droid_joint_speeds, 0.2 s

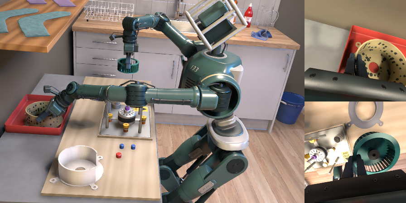R joints 121 46 -100 109 -65 96 -118, 403 -183 224, -1 0 -100, 0 -100 0, 9. L joints 90 7 -112 43 -115 42 -120, 765 104 63, 74 3 -67, 4 -100 0, 7. Torso joints 304. Base. Camera 389 1326 800, -7 -89 -45, -99 3 9

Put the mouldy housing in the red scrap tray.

[0.00, 0.00, 0.00, 0.00, 0.00, 0.00, 0.00, 1.00, 0.00, -0.01, -0.01, 0.00, -0.01, 0.01, 0.00, 0.80, 0.000, 0.000, 0.000, 0.00]
